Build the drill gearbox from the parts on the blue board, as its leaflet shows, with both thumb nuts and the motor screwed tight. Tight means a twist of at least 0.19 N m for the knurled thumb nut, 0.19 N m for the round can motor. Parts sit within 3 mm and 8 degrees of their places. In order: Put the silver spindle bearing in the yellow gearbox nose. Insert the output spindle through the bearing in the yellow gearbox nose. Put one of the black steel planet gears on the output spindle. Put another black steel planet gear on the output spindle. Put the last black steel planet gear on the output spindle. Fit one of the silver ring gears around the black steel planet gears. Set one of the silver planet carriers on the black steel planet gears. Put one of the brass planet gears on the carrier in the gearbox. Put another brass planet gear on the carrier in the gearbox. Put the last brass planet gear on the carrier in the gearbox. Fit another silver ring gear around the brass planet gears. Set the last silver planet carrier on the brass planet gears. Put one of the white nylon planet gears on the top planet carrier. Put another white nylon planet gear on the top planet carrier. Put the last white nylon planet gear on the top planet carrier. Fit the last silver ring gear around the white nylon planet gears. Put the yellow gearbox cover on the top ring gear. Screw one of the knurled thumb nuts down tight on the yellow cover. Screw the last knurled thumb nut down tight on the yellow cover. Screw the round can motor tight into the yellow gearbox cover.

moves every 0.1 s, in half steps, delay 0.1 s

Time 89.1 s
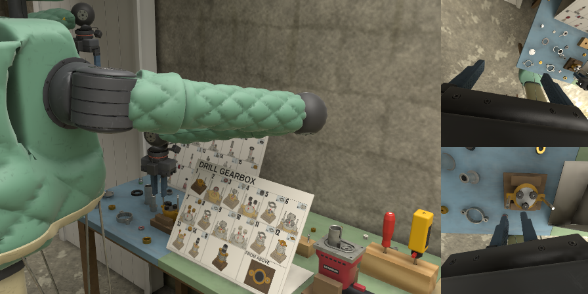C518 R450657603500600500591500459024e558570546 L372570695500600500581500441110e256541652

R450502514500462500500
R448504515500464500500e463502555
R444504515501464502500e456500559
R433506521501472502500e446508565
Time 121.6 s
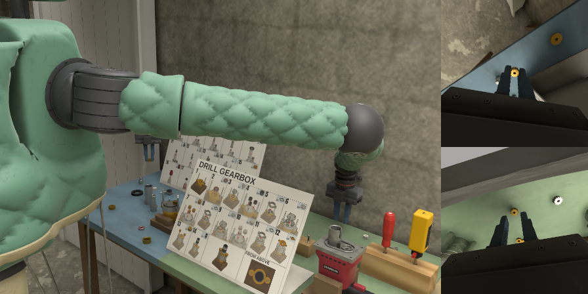C518 R606679600500600500575500433025e576565490 L426666711500600501600500509014e309572677

L534466393498464501500
L538470393500464500500
L543472393500464500500
L543472393499462498500e547510509
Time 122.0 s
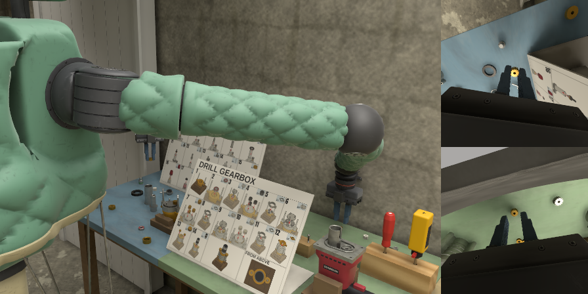C518 R607679600500600500575500433025e576565491 L431659690500600501594500534014e309571677

L543474393499462498500e555510509
L543474393500464500500e557510510
L540476396498466501500
L540476392497464499500
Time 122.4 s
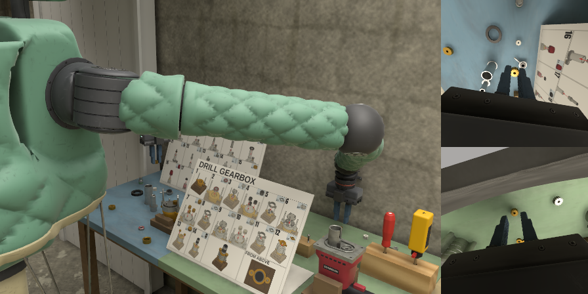C518 R607679600500600500575500434025e576565490 L440654668500600501582500558014e317572679

L535478395499464498500
L534478393500464500500
L533478392500464500500
L533480392500464500500
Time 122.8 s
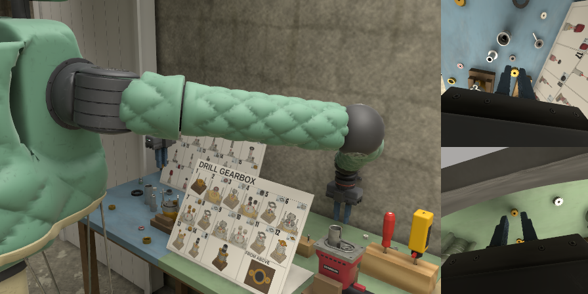C518 R607679600500600500575500434025e576565490 L449649646500600500564500577014e328576679

L529484389500464500500e578526498
L527492390500466500500e580530494
L525506390500468500500e580538489
L523522395499472498500e577546484
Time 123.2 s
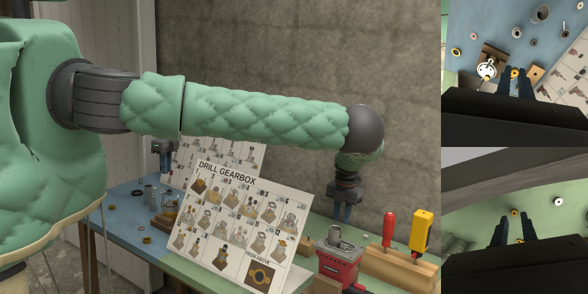C518 R607679600500600500575500434025e576565491 L455646624500600501543500590014e343581679

L515542428499484498500
L506552459
L498536485
L497514495500500500500
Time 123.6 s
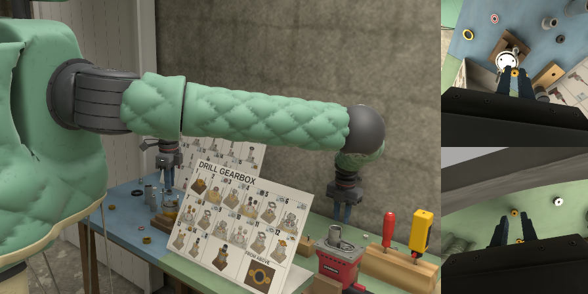C518 R607679600500600500575500434025e576565491 L460654608500600500531500595014e354590676

hold
hold
L498516501
L498534501
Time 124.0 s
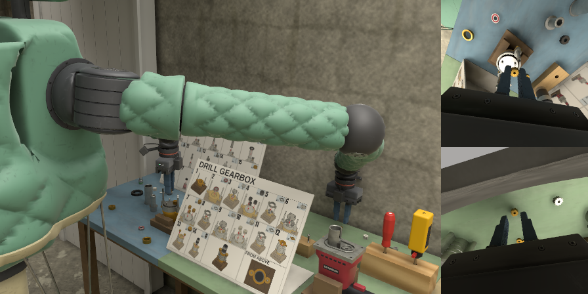C518 R607679600500600500575500434025e576565490 L459656607500600500531500595014e354591676

L498534501
L497518499
L497514499
L497514499
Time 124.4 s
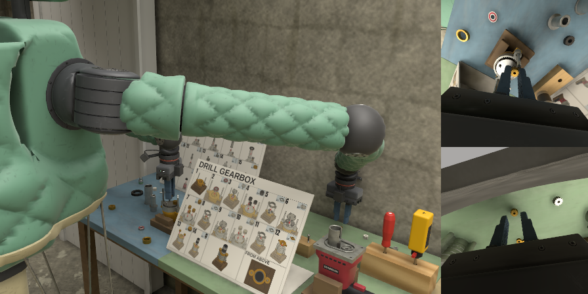C518 R607679600500600500575500433025e576565491 L460663608500600500531500595014e354594675

L497510499
hold
hold
hold
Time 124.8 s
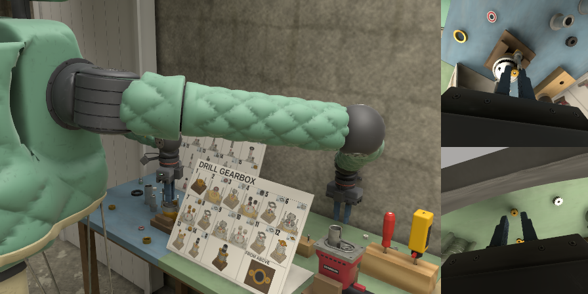C518 R607679600500600500575500434025e576565491 L460665608500600500531500595014e354595674

R497496499500500500506 L497498499500500500510
hold
hold
hold
R497494499500504500500 L497482499
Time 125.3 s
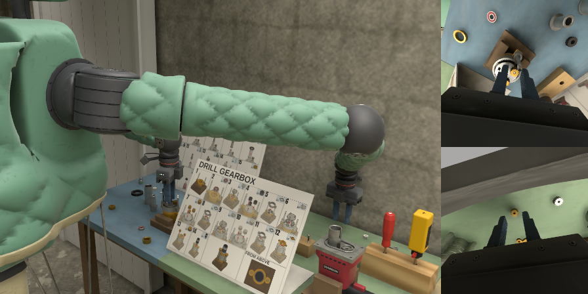C518 R607679600500600500575500434031e576565491 L460665608500600500531500595024e354595674

R497494499500508500500 L497456502
R497496499500510500500 L493426511
R497496499501512497500 L482406525
R497496499501510497500 L476394538e469434523
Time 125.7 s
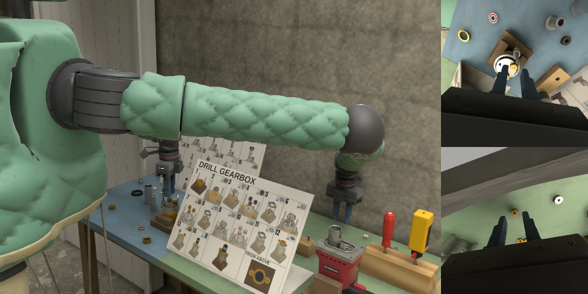C518 R607679600499600500572500430031e576565491 L459657609500600500531500595024e353592675

R497494499500504500500 L469396546
L469396549
L469400549
L469400549
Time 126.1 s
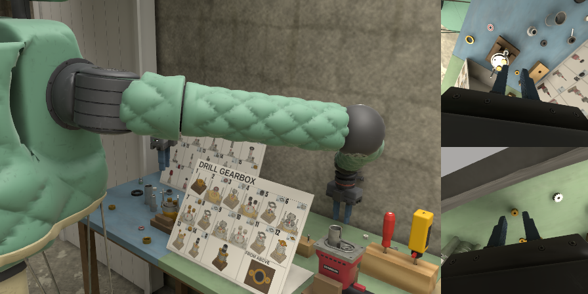C518 R607679600500600500569500427031e576565490 L454636618500600500531500595024e344578680

L468398552
L470400551
L470398551
L468398552e460442503
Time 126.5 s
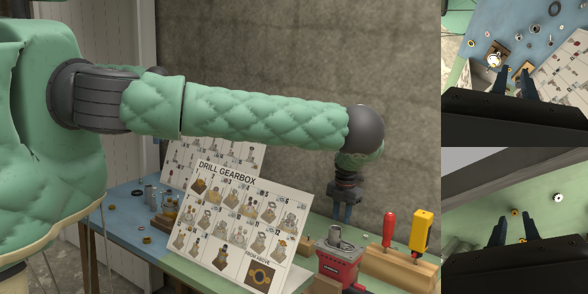C518 R607679600500600500569500427031e576565490 L448616628500600500531500595024e334566682

L469400549
L467398550
L467398550
L468396552
